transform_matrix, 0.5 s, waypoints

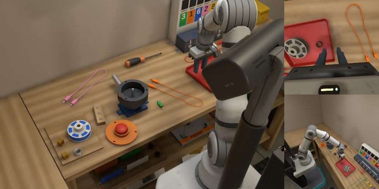R 492 -255 930, 1 -1 -100, 0 100 -1, 31. Base. Camera -334 593 1920, 59 -39 -71, -54 -84 2
matrix: -1.000 0.005 0.007 0.492 0.005 1.000 -0.005 -0.255 -0.007 -0.005 -1.000 0.930; gripper: 0.031
base: 0.000 0.000 0.000

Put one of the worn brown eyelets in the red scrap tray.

matrix: -1.000 0.004 0.007 0.502 0.004 1.000 -0.003 -0.073 -0.007 -0.003 -1.000 0.977
